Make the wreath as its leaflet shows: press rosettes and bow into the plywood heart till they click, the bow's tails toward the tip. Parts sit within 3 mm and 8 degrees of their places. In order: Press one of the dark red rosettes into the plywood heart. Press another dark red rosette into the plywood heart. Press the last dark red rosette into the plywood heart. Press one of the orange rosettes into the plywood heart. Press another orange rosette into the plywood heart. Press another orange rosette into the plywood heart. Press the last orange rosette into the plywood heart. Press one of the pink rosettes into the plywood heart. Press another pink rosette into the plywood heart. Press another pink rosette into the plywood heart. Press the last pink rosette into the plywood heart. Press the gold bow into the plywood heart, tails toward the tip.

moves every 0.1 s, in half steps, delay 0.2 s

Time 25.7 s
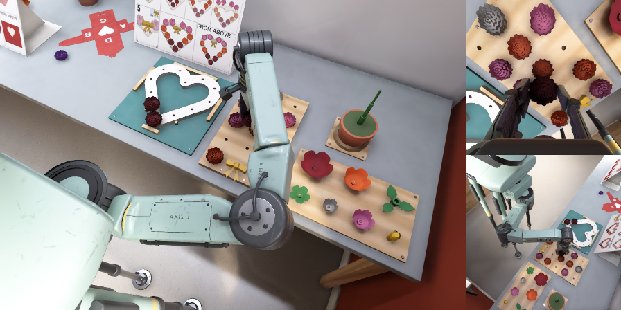C561 R506668369501600500531500405049e512619281

R394500526
R397500527
R399500525
R397500527e493494568
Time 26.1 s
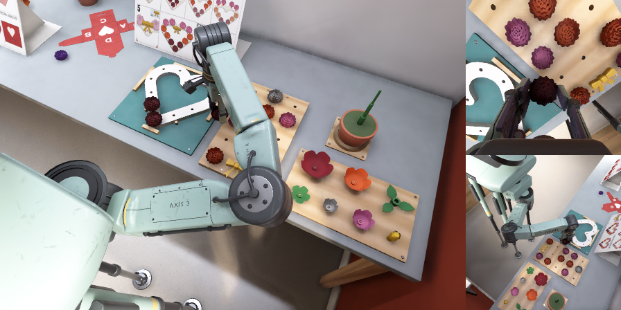C561 R486669374501600500531500405049e512616289

R395502528e495512578
R403514525e491510576
R414524522
R440534514
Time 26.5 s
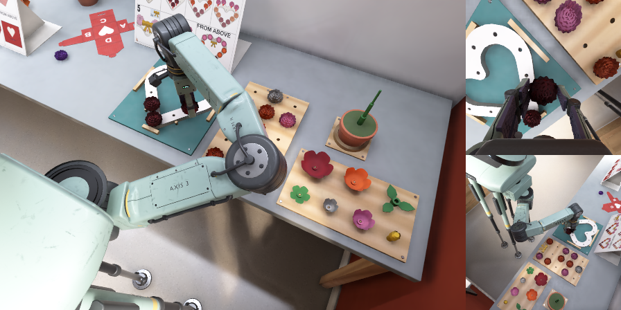C561 R461669381500600500531500405049e510615308

R473536506
R494524502
hold
R500500500
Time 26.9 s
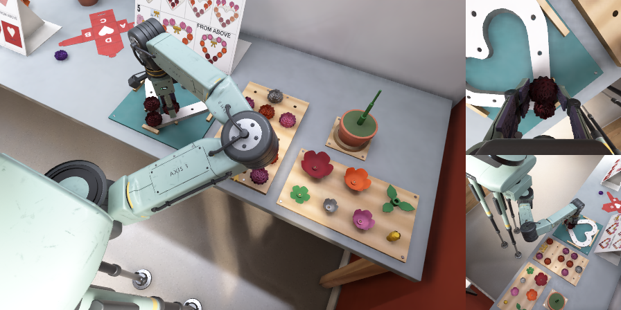C561 R450676384500600500531500405049e509616315

hold
R501502502
R502508503
R502516503
R501520502
